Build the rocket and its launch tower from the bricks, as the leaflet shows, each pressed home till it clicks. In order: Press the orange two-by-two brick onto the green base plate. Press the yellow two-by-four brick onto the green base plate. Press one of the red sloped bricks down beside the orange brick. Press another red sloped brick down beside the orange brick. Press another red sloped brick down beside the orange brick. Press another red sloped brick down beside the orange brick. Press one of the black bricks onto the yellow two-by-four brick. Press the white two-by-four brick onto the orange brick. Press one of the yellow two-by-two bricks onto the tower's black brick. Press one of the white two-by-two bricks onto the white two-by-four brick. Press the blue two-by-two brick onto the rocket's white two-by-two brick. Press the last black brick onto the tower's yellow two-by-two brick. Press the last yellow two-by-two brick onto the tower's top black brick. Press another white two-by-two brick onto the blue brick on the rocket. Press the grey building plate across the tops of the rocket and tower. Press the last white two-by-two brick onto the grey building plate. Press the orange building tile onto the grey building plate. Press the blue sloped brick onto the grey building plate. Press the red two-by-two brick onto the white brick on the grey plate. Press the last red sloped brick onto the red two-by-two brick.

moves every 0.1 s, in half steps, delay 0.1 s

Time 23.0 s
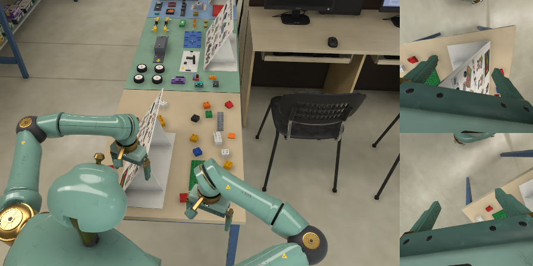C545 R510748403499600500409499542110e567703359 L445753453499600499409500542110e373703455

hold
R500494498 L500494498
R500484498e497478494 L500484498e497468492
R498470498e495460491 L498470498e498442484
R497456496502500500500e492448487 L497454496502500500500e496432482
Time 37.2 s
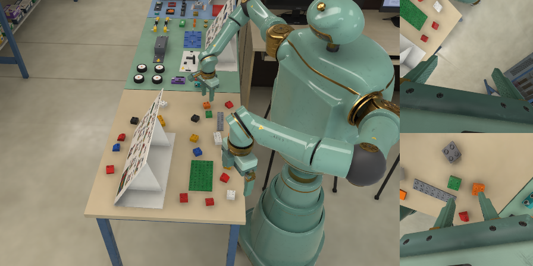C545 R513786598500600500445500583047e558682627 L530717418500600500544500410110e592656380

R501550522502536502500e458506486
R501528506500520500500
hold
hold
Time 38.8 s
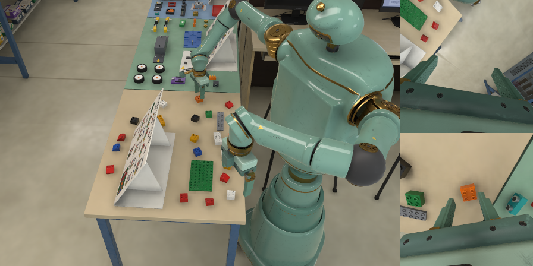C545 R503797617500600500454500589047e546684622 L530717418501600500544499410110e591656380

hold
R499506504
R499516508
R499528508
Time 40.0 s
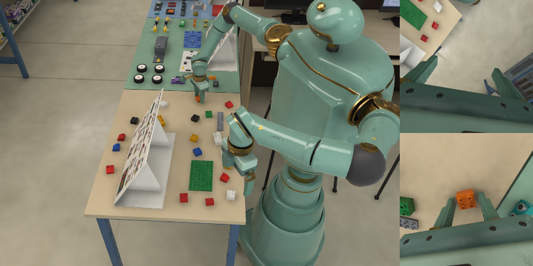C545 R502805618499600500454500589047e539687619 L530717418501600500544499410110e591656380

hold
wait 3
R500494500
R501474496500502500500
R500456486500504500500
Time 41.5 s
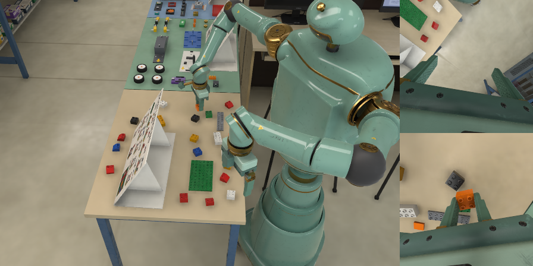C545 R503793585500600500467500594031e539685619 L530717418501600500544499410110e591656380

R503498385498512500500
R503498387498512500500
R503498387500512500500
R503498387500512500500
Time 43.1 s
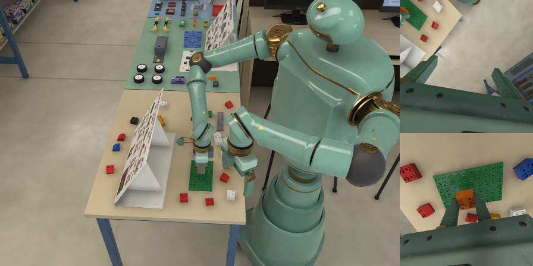C545 R506793489501600501503499600031e505710555 L530717418501600500544499410110e591656380

R500532498498502502500
R500510502
hold
hold
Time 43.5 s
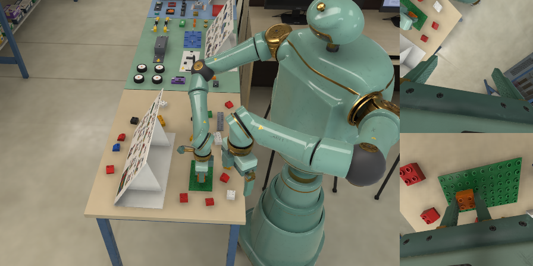C545 R506799486500600500505500600031e507714551 L530717418501600500544499410110e591656380

R500510502500502498500
R498518502
R500516500498502498500
R500508500
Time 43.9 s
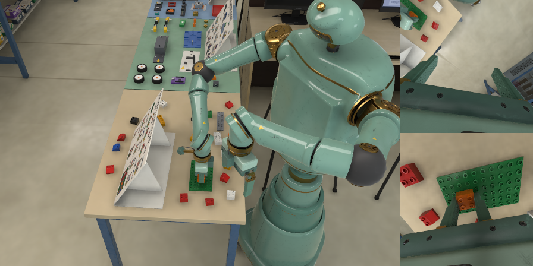C545 R506801486501600500506500600031e507715551 L530717418501600500544499410110e591656380

hold
R500504500
R502512500
R502520500
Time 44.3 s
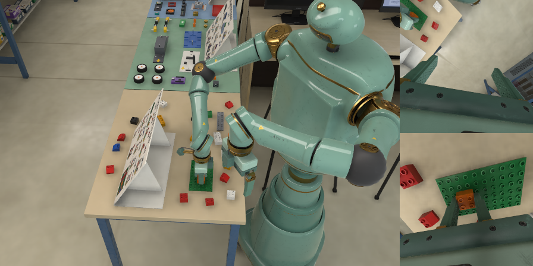C545 R505802486501600499506501600031e507716551 L530716418501600500544500410110e591656380

R502518500
hold
R502510502
R502504502
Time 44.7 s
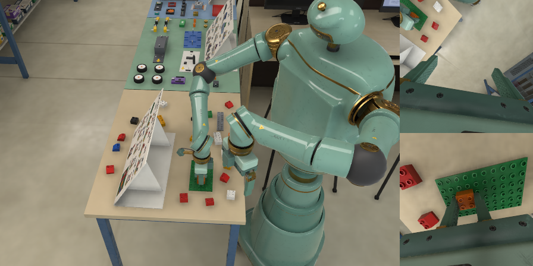C545 R505803486501600499507501600031e508716551 L531716418500600500544499410110e591656380

R502502500
hold
hold
R500502500500500500516
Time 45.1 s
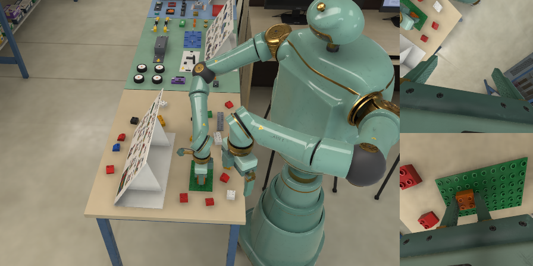C545 R505803486501600499506501600031e508716551 L530717418501600500544499410110e591656380

hold
hold
hold
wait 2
R502482500
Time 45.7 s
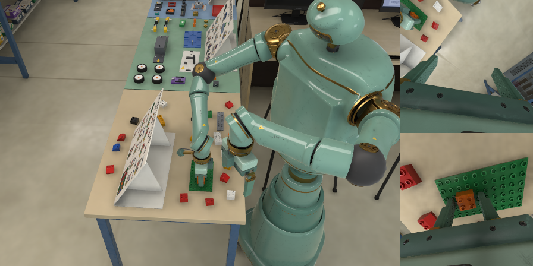C545 R505804486501600499506501600047e508717551 L530717418501600500544500410110e592656380

R502454500500502500500
R497442523500512500500
R488454564500522500500
R483474595500528500500
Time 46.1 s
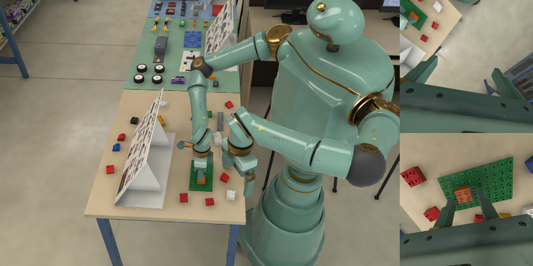C545 R505795489501600499512501599047e506713554 L530717418501600500544500410110e591656380

R478488610502528500500
R479496614502528500500
R479500612500528500500
R481500612500528500500
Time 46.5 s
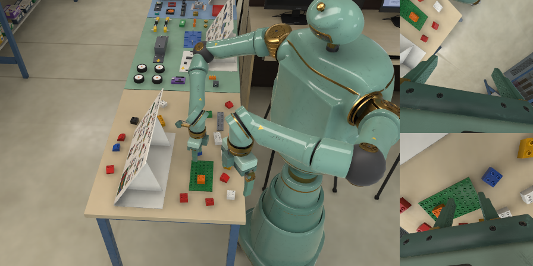C545 R500792512500600499533501595047e508708575 L530717418501600500544500410110e591656380

R481498614502528500500
R479498614502528500500
R479498612502526500500e538466570
R479498612500526500500e539464563
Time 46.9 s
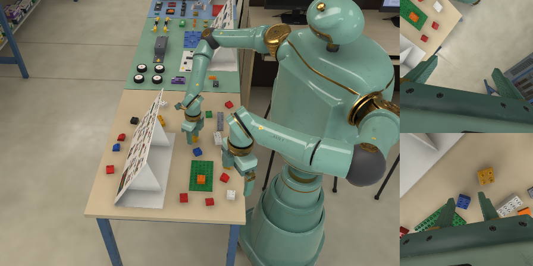C545 R495792536500600499551501586047e516703594 L530717418501600500544500410110e592656380

R479498612500528500500
R479498614502528500500
R474498610502528500500
R463498604500528500500
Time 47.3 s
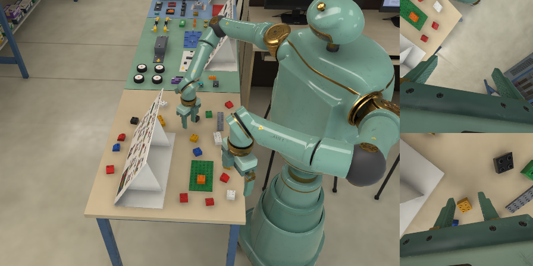C545 R490792560500600500568500574047e524696607 L530717418501600500544500410110e592656380

R448498596500528500500
R425498575502528500500
R405498541502530500500
R396500510502530500500
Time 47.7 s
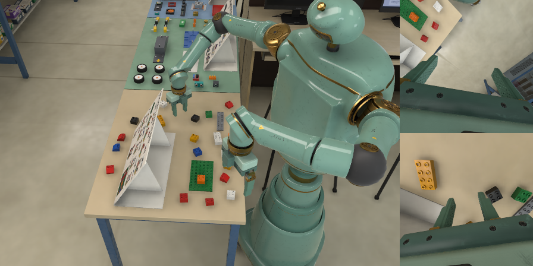C545 R477792578500600500581500558047e528694610 L530716418500600500544500410110e592656380

R399504487502528500500
R420516478500524502500
R451532482500518502500
R479532491502512502500
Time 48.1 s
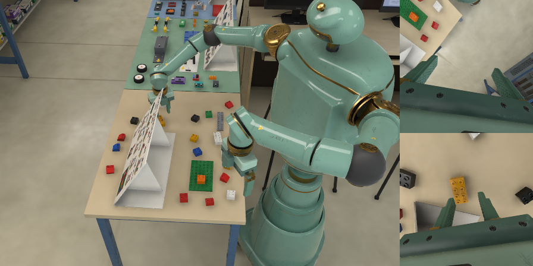C545 R458794576501600499591500541047e518701598 L530717418501600500544499410110e591656380

R493518495
hold
hold
hold
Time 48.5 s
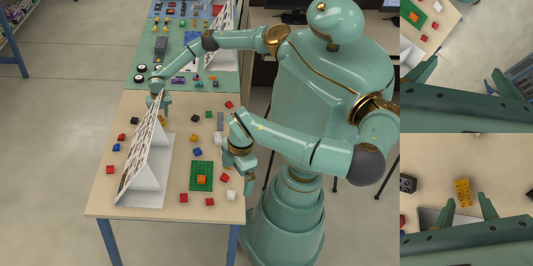C545 R457798575500600500593499537047e516705593 L530717418501600500544499410110e591656380

hold
R498506500
R494514501498502502500
R494524501
R498528500
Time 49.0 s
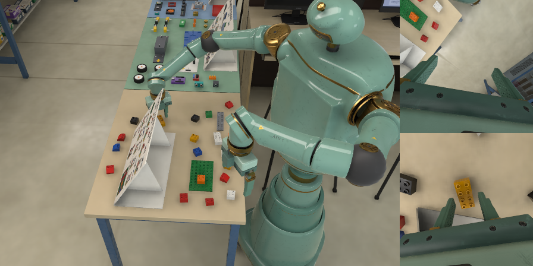C545 R456799575500600500593500537047e516706592 L530717418501600500544499410110e591656380

R500524500
R502516500
R502508500
hold
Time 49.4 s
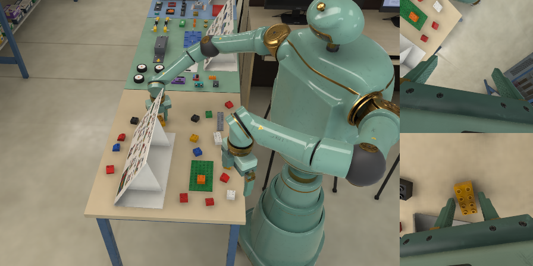C545 R456804575500600500593501537047e515709589 L530717418501600500544499410110e591656380

hold
R500500500500500500473
hold
R500498500
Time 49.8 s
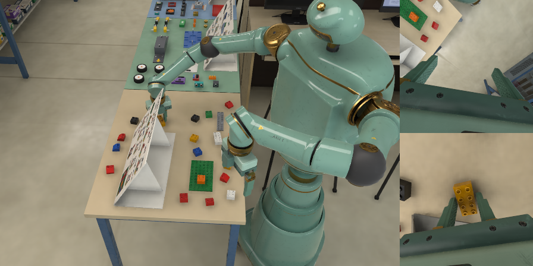C545 R456805575499600500593501537030e515710589 L530717418501600500544499410110e591656380

hold
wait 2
R502496500500498500500
R508480503500492500500
R523462507500486500500e510460543
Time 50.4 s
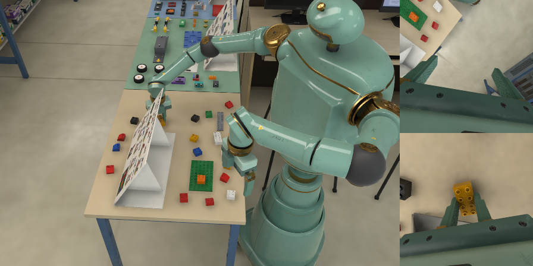C545 R456804575499600500593501538031e515709589 L530717418501600500544499410110e591656380

R557460517500476500500
R589472520500470498500
R608482510498466498500
R610486489498464498500
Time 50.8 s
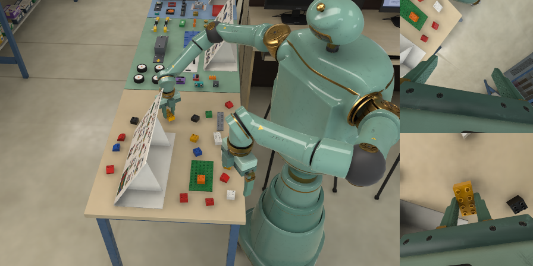C545 R469797578499600500584501554031e521700602 L530717418501600500544500410110e591656380

R599490456500464498500
R583494428500464498500
R562496407500464498500
R549496397500466498500
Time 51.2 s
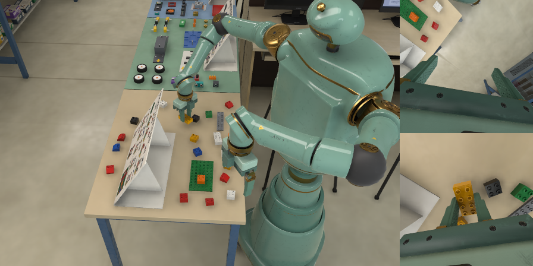C545 R488795568499600500567501574031e528695610 L530717418501600500544500410110e592656380

R538496390500466498500
R533498389500466500500
R531498389500466500500e458526443
R531496389500468500500e455524435
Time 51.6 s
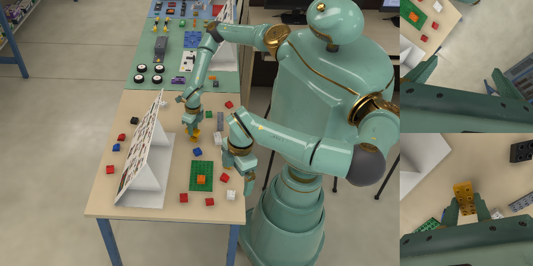C545 R497795545500600500546500589031e522700603 L530717418501600500544499410110e591656380

R531496389500468500500
R532498391500468500500
R528500395500468500500
R526508408500468500500
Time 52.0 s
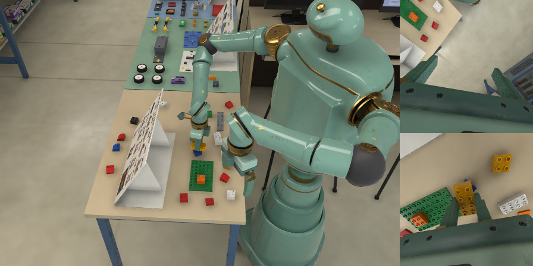C545 R503794521500600500524500597031e513706588 L530717418501600500544499410110e591656380

R520524437498474500500
R510534466498480500500
R505526489
hold
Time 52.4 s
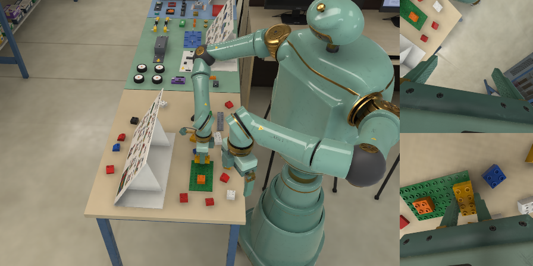C545 R507800509500600500506500600031e509712575 L530717418501600500544499410110e591656380

R500500502500500500500
R500498500
hold
R500500500
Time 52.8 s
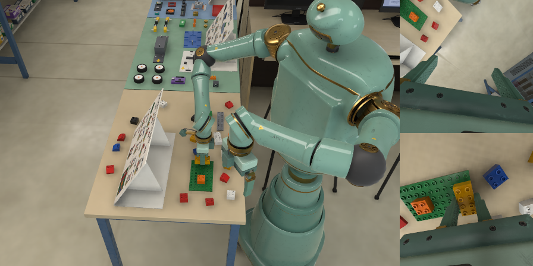C545 R507800509500600500506500600031e509712574 L530717418501600500544499410110e591656380

R500506500
R500512500498500498500
R500510500
R500506500
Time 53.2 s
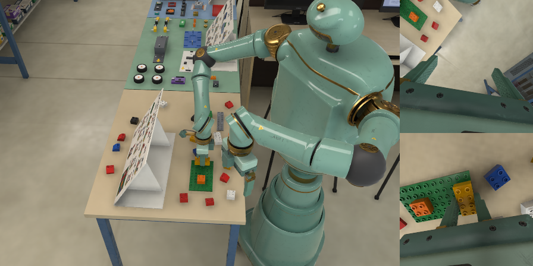C545 R507802509501600499506501600031e510713574 L530717418501600500544500410110e592656380

hold
R502504500
R502516500
R502528502
R502528502500500500500
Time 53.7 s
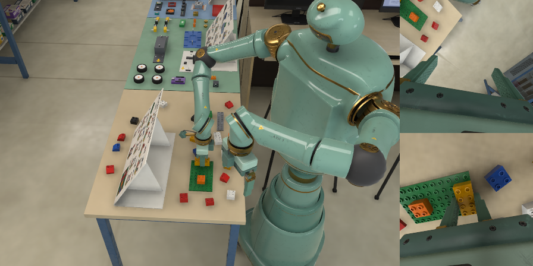C545 R507803509500600499506501600031e510714574 L530716418500600500544500410110e591656380

R502522502
R502512502
R502502502
hold
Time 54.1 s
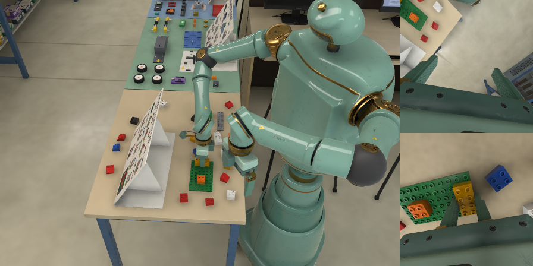C545 R507803509500600499506501600031e510714574 L531717418500600500544500410110e591656380

R502500502
hold
hold
R500500500500500500516
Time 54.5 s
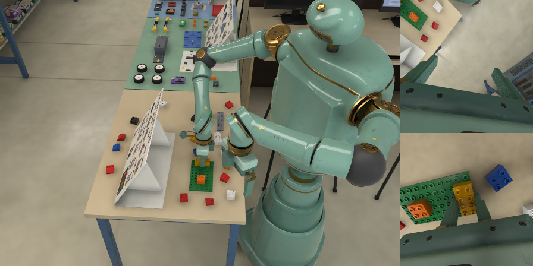C545 R507803509500600499506501600031e510714574 L530716418501600500544500410110e592656380

hold
hold
hold
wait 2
R500494500
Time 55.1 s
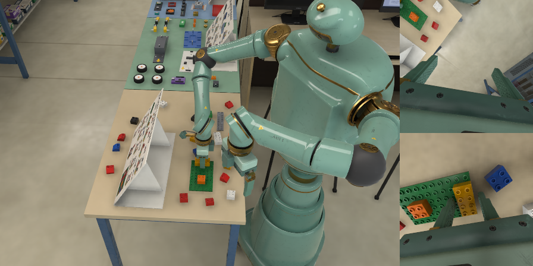C545 R507803509500600499506501600047e510714574 L530717418501600500544499410110e592656380

R500472500500502500500
R503448506500504500500e492468515
R513446535500512500500e500462542
R525460567500520500500
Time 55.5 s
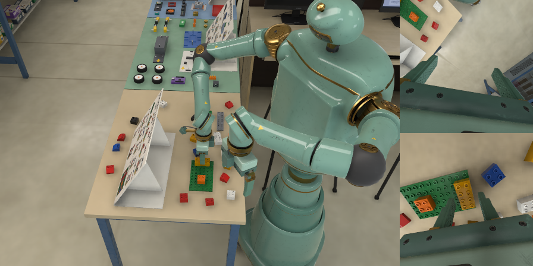C545 R507796510500600499508501600047e509711575 L530716418501600500544500410110e591656380

R535478592500524500500
R538490602500524498500
R538498604502524498500
R538498604502524500500
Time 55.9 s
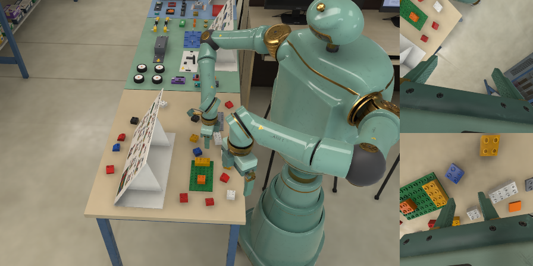C545 R514792530500600499525501597047e515705592 L530716418501600500544500410110e592656380

R538498604502524500500
R538498602500522500500
R538500602500522500500
R538500604502522500500
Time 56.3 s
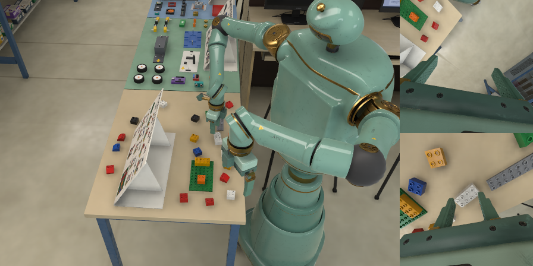C545 R522792552500600499542501591047e528697609 L530717418501600500544500410110e592656380

R538498602502522498500
R538498602500524498500
R538498602500524500500
R538498604502522500500
